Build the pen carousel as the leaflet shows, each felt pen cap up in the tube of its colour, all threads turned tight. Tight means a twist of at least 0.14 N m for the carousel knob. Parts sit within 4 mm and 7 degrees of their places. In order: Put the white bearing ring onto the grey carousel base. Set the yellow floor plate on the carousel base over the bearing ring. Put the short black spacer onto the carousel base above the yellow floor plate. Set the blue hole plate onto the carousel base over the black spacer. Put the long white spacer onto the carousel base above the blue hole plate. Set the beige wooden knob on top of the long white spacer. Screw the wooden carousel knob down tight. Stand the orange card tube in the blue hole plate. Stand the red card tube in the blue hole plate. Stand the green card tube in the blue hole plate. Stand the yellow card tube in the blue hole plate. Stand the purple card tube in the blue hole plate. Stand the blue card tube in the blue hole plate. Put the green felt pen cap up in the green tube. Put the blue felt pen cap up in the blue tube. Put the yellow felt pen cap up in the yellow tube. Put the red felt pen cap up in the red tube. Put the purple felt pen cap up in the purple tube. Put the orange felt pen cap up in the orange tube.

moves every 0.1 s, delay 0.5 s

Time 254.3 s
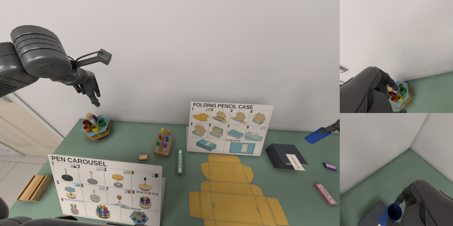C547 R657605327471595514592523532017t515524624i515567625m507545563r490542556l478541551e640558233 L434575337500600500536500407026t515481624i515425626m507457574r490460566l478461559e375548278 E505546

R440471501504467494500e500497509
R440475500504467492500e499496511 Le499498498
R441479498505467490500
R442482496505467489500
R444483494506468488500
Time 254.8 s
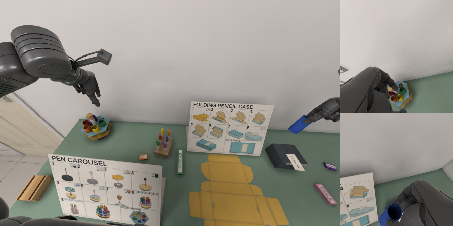C547 R629590330467594503564520574017t515524624i515567625m507545563r490542556l478541551e640557234 L434575337500600500536500407026t515481624i515425626m507457574r490460566l478461559e375548278 E505546

R448485494506470488500
R456489495505474489500
R465492496503479492500
R479495497502488495500
R491497498501495498500
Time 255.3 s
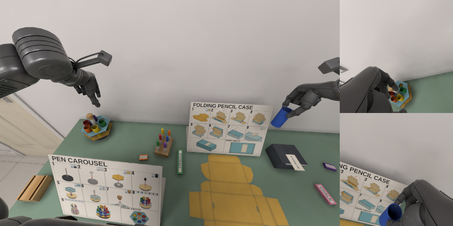C547 R600580328484599496516507598017t515524624i515567625m507545563r490542556l478541551e639556241 L434576337500600500536500407026t515481624i515425626m507457574r490460566l478461559e375547278 E505546

R498499499
hold
hold
B500501501
B501507507
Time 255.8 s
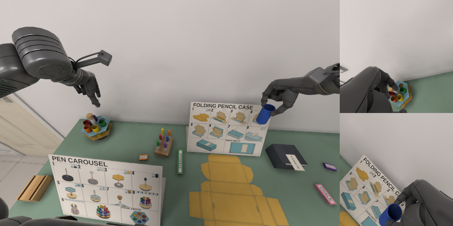C547 R584576326500600500482500598017t515524624i515567625m507545563r490542556l478541551e638556248 L435576337500600500536500407026t515481624i515425626m507457574r490460566l478461559e375547278 E505546

B503518518
B504532531
B505544543
B506553552
B507559558
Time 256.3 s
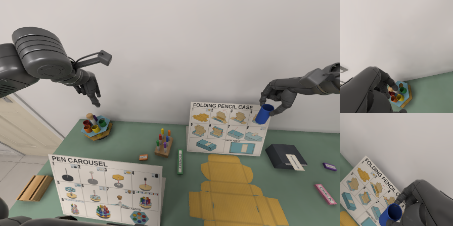C547 R584576326500600500481500598017t515524624i515567625m507545563r490542556l478541551e637556249 L434576337500600500536500407026t515481624i515425626m507457574r490460566l478461559e374547278 E505546

B507561560
B506558558
B506554554
B505546545
B504535534
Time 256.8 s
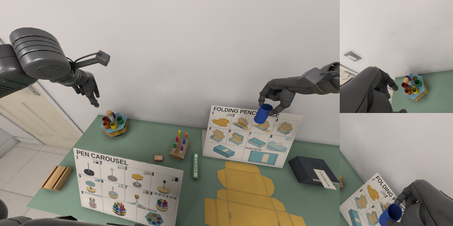C547 R582576326500600500481500598017t515524624i515567625m507545563r490542556l478541551e633556253 L433576337500600500536500407026t515481624i515425626m507457574r490460566l478461559e369548275 E505546

B503523523
hold
hold
hold
hold
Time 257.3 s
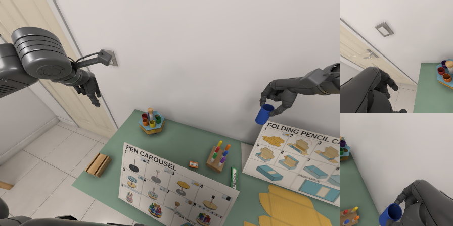C547 R584575326500600500481500598017t515524624i515567625m507545563r490542556l478541551e638556249 L435576337500600500536500407026t515481624i515425626m507457574r490460566l478461559e375547276 E505546

hold
hold
hold
hold
hold
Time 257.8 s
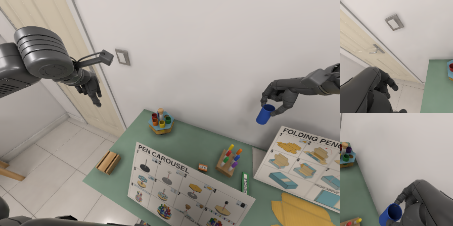C547 R584576326499600500482500598017t515524624i515567625m507545563r490542556l478541551e637557248 L435576337500600500535500406026t515481624i515425626m507457574r490460566l478461559e374547278 E505546

hold
hold
R489505507500502501500
R478511515500504502500
R466518524500505502500
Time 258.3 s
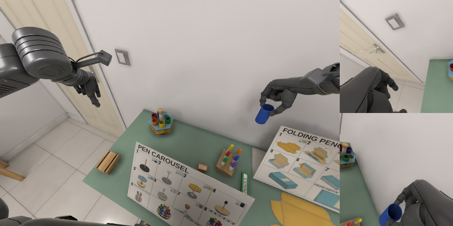C547 R584575326500600500481500598017t515524624i515567625m507545563r490542556l478541551e638556249 L435576337500600500536500407026t515481624i515425626m507457574r490460566l478461559e375547278 E505546

R461522529500506502500
R455525532501507503500
R452526533501508504500
R451527534501509504500t500512498i502489498
R452527534501508504500e466513547
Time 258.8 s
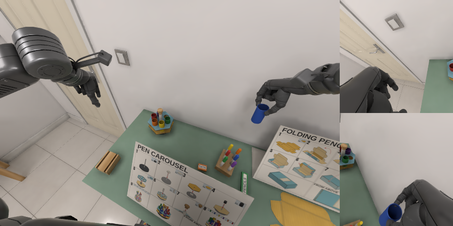C547 R578578330498600500485500599017t515524624i515567625m507545563r490542556l478541551e636558257 L434576337500600500536500407026t515481624i515425626m507457574r490460566l478461559e375547278 E505546

R452527533501508504500
R452526533501508504500
R452527533501509503500
R453526534501509503500
R453527533501508504500
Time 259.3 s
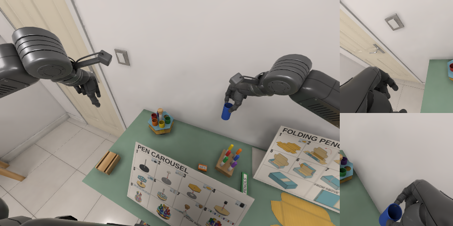C547 R556591346493600501498499600017t515524624i515568625m507545563r490542556l478541551e622565281 L435576337500600500536500407026t515481624i515425626m507457574r490460566l478461559e375547278 E505546

R453527534501508504500e452513526
R453527534501508504500e448511524
R453527534501509504500e444511521
R453528533501508504500e442512517
R455529533501508503500e439510513
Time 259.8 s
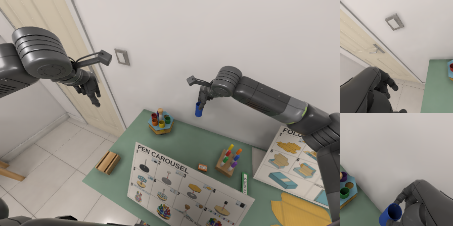C547 R532605363487599502512499599017t515524624i516568626m507545563r490542556l478541551e600573298 L435576337500600500536500407026t515481624i515425626m507457574r490460566l478461559e375547278 E505546

R460533530501507503500e442511507
R467537524501507503500e446512502
R481536514e464512498
R493529506e481508498
R501517502e494504499
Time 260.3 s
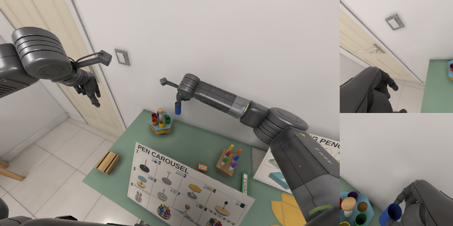C547 R507619379481598505525500597017t515524624i516568626m507545563r490542556l478541551e573578308 L435576337500600500536500407026t515481624i515425626m507457574r490460566l478461559e376547277 E505546

R503506500
hold
hold
hold
hold
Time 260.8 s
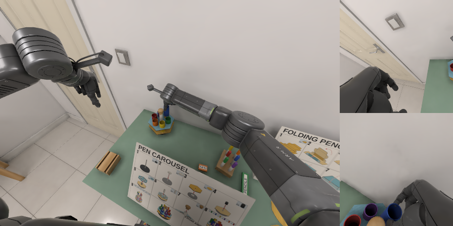C547 R495636388479598507532501595017t515524624i516568626m507545563r490542556l478541551e558583308 L435576337500600500536500407026t515481624i515425626m507457574r490460566l478461559e376547278 E505546

hold
R502498498
Rt502511497
hold
hold
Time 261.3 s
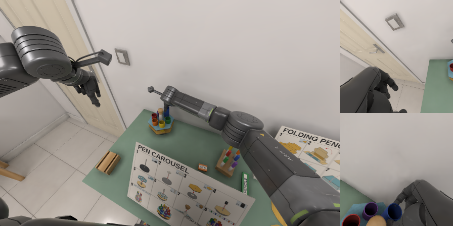C547 R495636388479597507532500595017t515524624i516568626m507545563r490542556l478541551e558583308 L435576337500600500536500407026t515481624i515425626m507457574r490460566l478461559e376547278 E505546

R501499499
hold
R501500499
R500502499500500499500
R500504500e494496501
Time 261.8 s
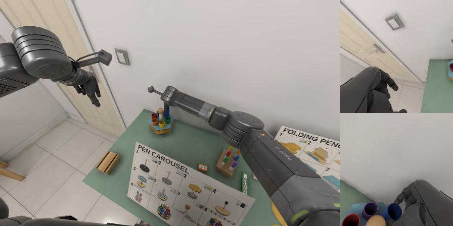C547 R496636388479597507532500595017t516524624i516568626m507545563r490542556l478541551e558583308 L435576337500600500536500407026t515481624i515425626m507457574r490460566l478461559e376547278 E505546

R500505500500500499500e495495501
R501504500e497496501
R501505498e497500500
R501505498e497501500
R501505498
R501505499
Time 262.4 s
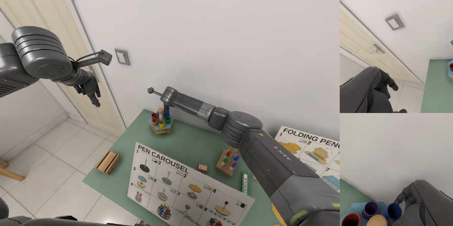C547 R496638388480598507532500595017t516524624i516568626m507545563r490542556l478541551e557582308 L435576337500600500536500407026t515481624i515425626m507457574r490460566l478461559e376547278 E505546

R501505499
R501505499
R501505499
R501505499
R501505499
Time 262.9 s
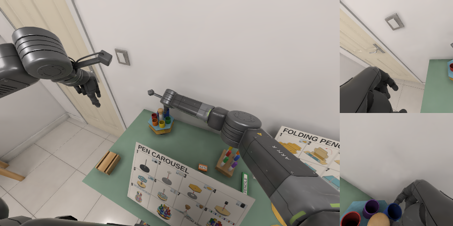C547 R496641388480598507532500595017t516524624i516568626m507545563r490542556l478541551e556582308 L435576337500600500536500407026t515481624i515425626m507457574r490460566l478461559e376547278 E505546

R501505499
R501505499
R501505498
R501505498501500500500
R501505499
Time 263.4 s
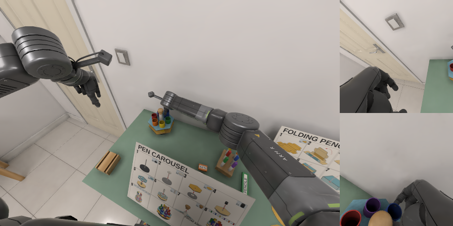C547 R496644388480598507532500595017t516524624i516568626m507545563r490542556l478541551e555584307 L435576337500600500536500407026t515481624i515425626m507457574r490460566l478461559e376547278 E505546

R501505499
R501504499
hold
hold
hold
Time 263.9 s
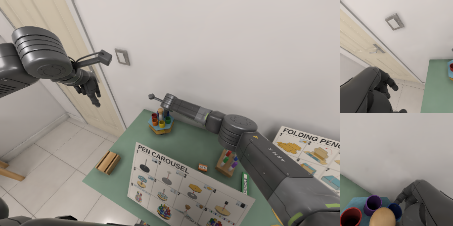C547 R496647388480598507532499595017t516524624i516568626m507545563r490542556l478541551e554586307 L435576337500600500536500407026t515481624i515425626m507457574r490460566l478461559e376547278 E505546

R501499499t500508498i501491498
Rt500503499i500497499
Rt500499500i500501500
Rt500499500i500501500
Rt500498500i500502500
Rt500498500i500502500
Rt500496500i500506500m500499502r500499501l500499501
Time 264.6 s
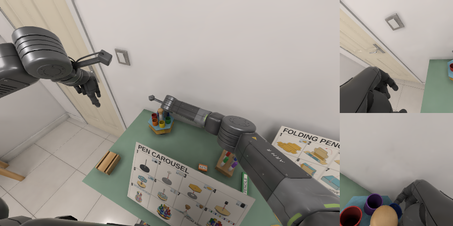C547 R496649388480598507532499595019t516523624i516569626m507545563r490542556l478541551e554586306 L435576337500600500536500407026t515481624i515425626m507457574r490460566l478461559e376547278 E505546

Ri500505500m500499505r500497503l500499504
Ri500503500m500498507r500498506l500499503
Rm499499507l501499506
R502497498m499500505r500500503l501499504
R505487495498498500500m500501503r500500502l501499504
R510476490496495500500t499500501m500500502r500500502l500500502
R521469479491488499500r500500502e540484504
R532470468486481499500m500500501r500500502e553482501
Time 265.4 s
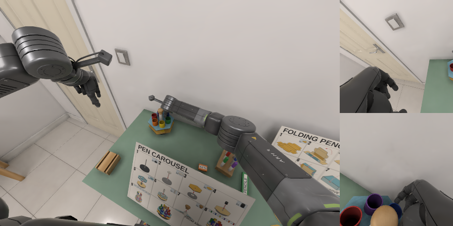C547 R496649388480598507532499595026t516519624i516575626m507543569r490540561l478540555e554586306 L435576337500600500536500407026t515481624i515425626m507457574r490460566l478461559e376547278 E505546

R541471460483475499500
R543473456482471500500
R543475455484469501500
R543479454486467502500
R544483453490465504500
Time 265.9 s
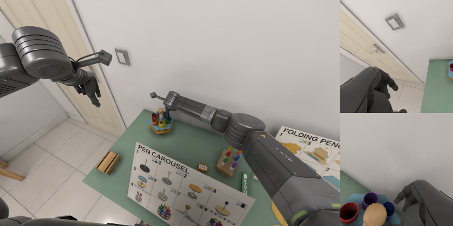C547 R501640383481598498522506597026t515518625i516575626m506543574r490540565l479539559e568581308 L435576337500600500536500407026t515481624i515425626m507457574r490460566l478461559e376547278 E505546

R545486453494464506500
R544489454498463507500e547499470
R544492454501463507500
R542494455504464508500
R541498456507464508500
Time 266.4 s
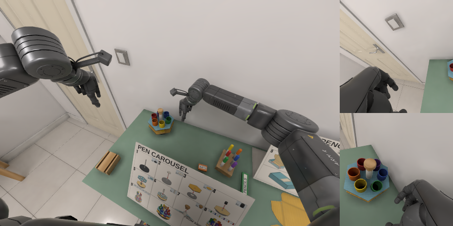C547 R521629361491594466474531592026t515518625i516575626m506543574r490540566l479539560e595577301 L435576337500600500535500407026t515481624i515425626m507457574r490460566l478461559e375547277 E505546

R538501458510465508500
R537505459511465508500
R536509460512466508500
R536512460513466507500
R533514462513468507500
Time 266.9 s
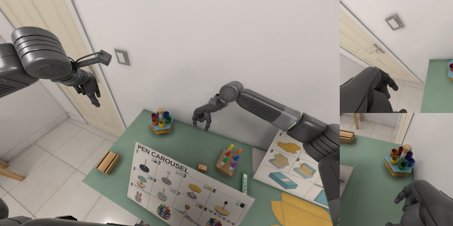C547 R543625339502594465423524559026t515518625i516575626m506544574r490540566l479539560e616577284 L434576337500600500536500407026t515481624i515425626m507457574r490460566l478461559e375547277 E505546

R530516466512470506500
R522521475509478505500
R512522485506487503500
R505515494
R501506498501498500500
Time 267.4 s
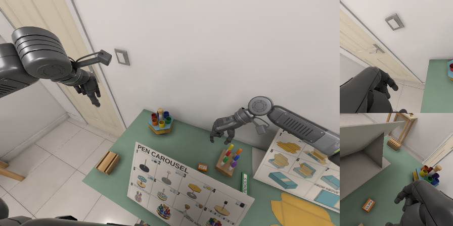C547 R561629321504599488401505510026t515518625i516575626m506544574r490540566l479539560e630578264 L434576337500600500536500407026t515481624i515425626m507457574r490460566l478461559e375547278 E505546

R500500500
hold
hold
R500499500
hold
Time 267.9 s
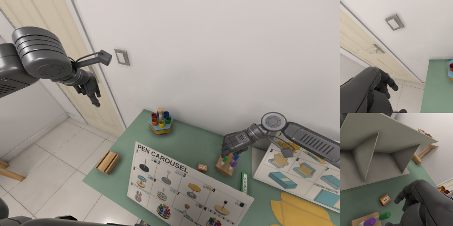C547 R568637313499600500401500483026t515518625i516575626m506544574r490540566l479539560e632579256 L434576337500600500536500407026t515481624i515425626m507457574r490460566l478461559e375547278 E505546

R499500501
Re500496503
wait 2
R500499499
hold
R500503499t500506500i499494500
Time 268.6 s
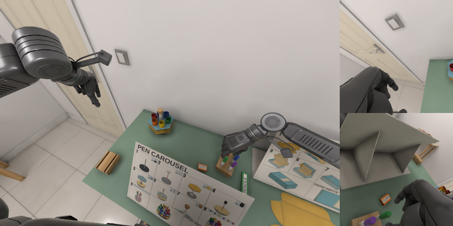C547 R568638313500600500402500483026t515518625i516575626m506544574r490540566l479539560e632579257 L434576337500600500536500407026t515481624i515425626m507457574r490460566l478461559e375547278 E505546

R500511499
R500518499t500506500i500494500
R500519500t501506499i501494499
R500515500t500502500i500498500
hold
R500502500t500499500
hold
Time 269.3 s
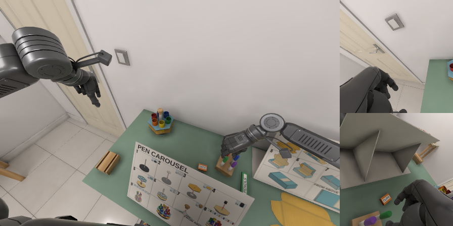C547 R568640313500600500402500483019t515523625i515570626m506543574r490540566l479539560e632579257 L435576337500600500536500407026t515481624i515425626m507457574r490460566l478461559e375547278 E505546

hold
Rt500503500i500495500
Rt500505500i500493500
Rt500505500i501493500
Rt500505500i501493500
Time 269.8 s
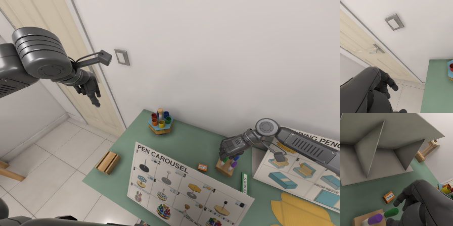C547 R568646313500600500402500483015t515526624i515568626m506543574r490540566l479539560e631581258 L434576337500600500536500407026t515481624i515425626m507457574r490460566l478461559e375547278 E505546

Rt500505500i501493500
R500499499t500505500i501493500
Rt500504499i501494498
Rt500508497i501490496m500500497r500501498l500500498
Rt501513495i502488494r500500497l501500497
Rm500500497r500500497
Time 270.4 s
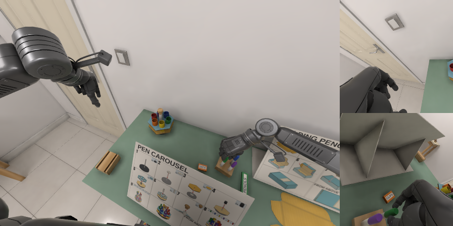C547 R568646313500600500402500483005t515532625i516560626m506544574r490540566l479539560e631581257 L434576337500600500536500407026t515481624i515425626m507457574r490460566l478461559e375547278 E505546

R500497500i502489496m500500497r500500497l501501497
R500487500t501511497m500500497r500500497
R498476501500501499500m500500497r500500497l500500498
R490470510498506496500t502511497m500500497r500500497l500500498
R479470521497512493500
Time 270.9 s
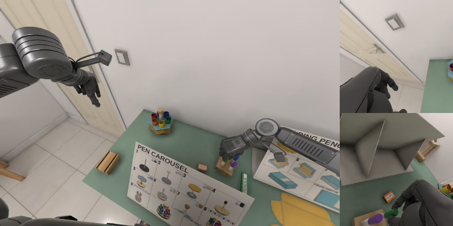C547 R568646313500600500402500483003t515532624i516557626m506544572r490540563l479539557e631581257 L434576337500600500536500407026t515481624i515425626m507457574r490460566l478461559e375547278 E505546

R466478535496520489500m500500497r500501498l500501498
R457485544495526486500
R452490549495530485500m500500497r499501498l500501498
R452489549497532486500
R452489547500534488500
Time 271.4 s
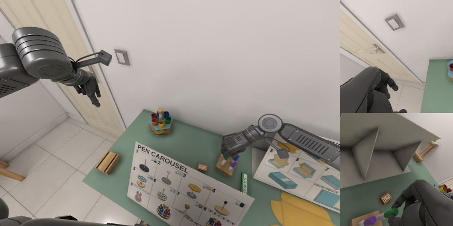C547 R566637316503600499401503488003t515533624i516558626m506544567r490540559l479540554e630579262 L434576337500600500536500407026t515481624i515425626m507457574r490460566l478461559e375547278 E505546

R453487544503535491500m500501499r500502499e455491545
R453486543505536493500e455490539
R454485542507536496500e453490535
R455485540509536499500
R455483538510536501500
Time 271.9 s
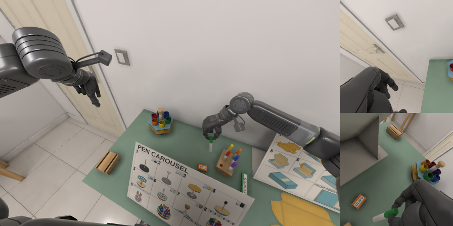C547 R546630336522596485409525532003t515533624i516558626m507544563r490541556l478541551e612580287 L435576337500600500536500407026t515481624i515425626m507457574r490460566l478461559e375547278 E505546

R457482536512535503500
R457481535513534505500
R459482532514533506500
R462485529513530507500
R471493522511523506500
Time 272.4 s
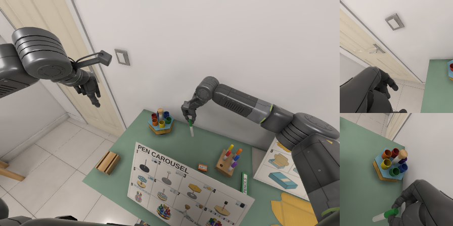C547 R522623357519596481445526580004t515533624i516558626m507545563r490543556l478541551e589576304 L435576337500600500536500407026t515481624i515425626m507457574r490460566l478461559e376547277 E505546

R482502514507516504500e474501503
R492505506504508502500e487501501
R498501502502503501500
R501499499
hold
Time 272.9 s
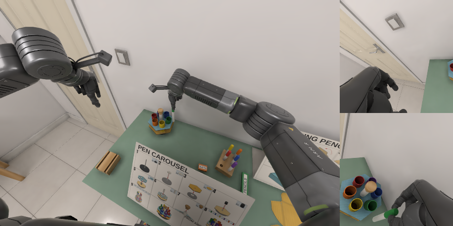C547 R501615374503600495494505600004t515533624i516558626m507545563r490543556l478541551e568574310 L435576337500600500536500407026t515481624i515425626m507457574r490460566l478461559e376547277 E505546

hold
hold
hold
R502499498
hold
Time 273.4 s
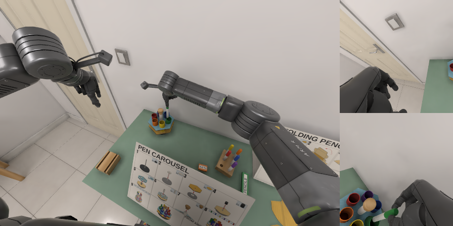C547 R497617377500600500505500600004t515533624i516558626m507545563r490543556l478541551e564574310 L435576337500600500535500407026t515481624i515425626m507457574r490460566l478461559e376547278 E505546

R502499498
hold
hold
R501505499
R502512500499500499500
R502521500
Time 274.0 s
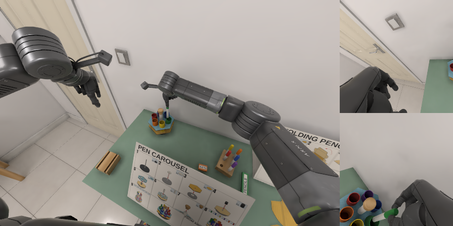C547 R498617376500600500505500600004t515533624i516558626m507545563r490543556l478541551e565574310 L435576337500600500536500407026t515481624i515425626m507457574r490460566l478461559e376547278 E505546

R501526500
R501531499
R501530499
R501527498t503512496
R501522498e498508497
R501515499
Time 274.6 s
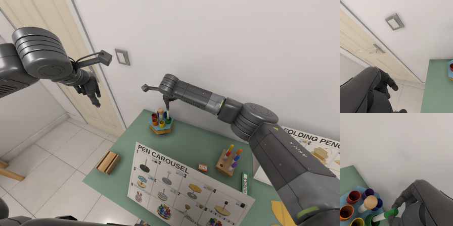C547 R498623377501600499505501600004t515533624i516558626m507545563r490543556l478541551e564578309 L435576337500600500536500407026t515481624i515425626m507457574r490460566l478461559e376547278 E505546

R501508499
R501503499t501511497
hold
hold
R501497499
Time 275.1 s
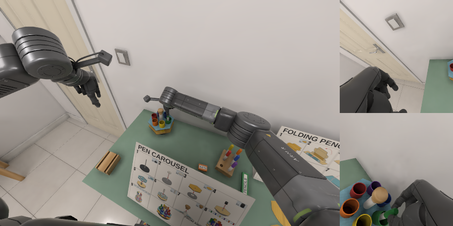C547 R498636377501600499505501600003t517533624i516558626m507545563r490543556l478541551e563583308 L435576337500600500536500407026t515481624i515425626m507457574r490460566l478461559e376547278 E505546

R501496499
R501496499501500501500
R501497498502500501500
R502498498503500501500
R502499498503500501500
